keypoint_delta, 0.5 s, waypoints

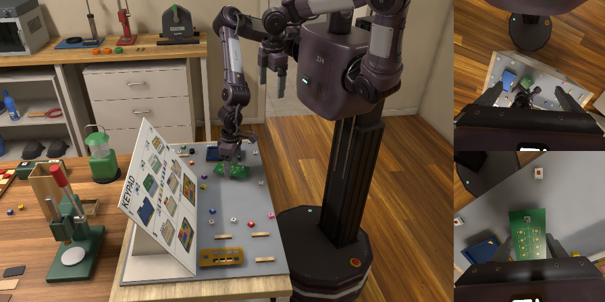R -6 761 1030, 0 100 0, -35 0 -94, 69. L 132 465 1063, 0 100 0, 37 0 -93, 110. Base. Camera 800, -2 56 83, 100 3 0

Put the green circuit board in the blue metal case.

R494467531541500451461500550 L501500501500499500500499500 B500500500
